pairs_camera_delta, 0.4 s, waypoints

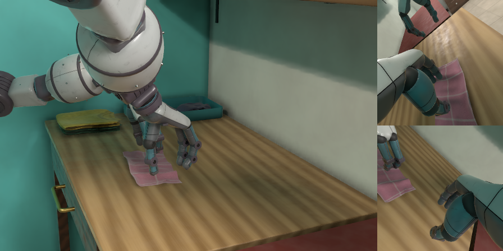R -47 89 1113, -2 96 30, 79 -17 59, 62, tips 21 17 153, 30 99 155, 6 99 155. L -125 55 1370, 9 92 37, -50 -28 82, 62, tips 21 -17 153, 30 -99 155, 6 -99 154. Base. Camera 543, 1 -95 -30

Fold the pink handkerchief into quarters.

R: position x=+0 y=+0 z=+0 grip=+1 thumb thumb_x=+0 thumb_y=-1 thumb_z=+0 index index_x=+0 index_y=+0 index_z=+0 middle middle_x=+0 middle_y=+0 middle_z=+0 | L: position x=-4 y=+49 z=+20 rotation rx=-3.2 ry=+11.6 rz=+10.4 grip=+1 thumb thumb_x=+0 thumb_y=+0 thumb_z=+0 index index_x=+0 index_y=+0 index_z=+0 middle middle_x=+0 middle_y=+0 middle_z=+0 | base forward=+0 left=+0 turn_left=+0.0
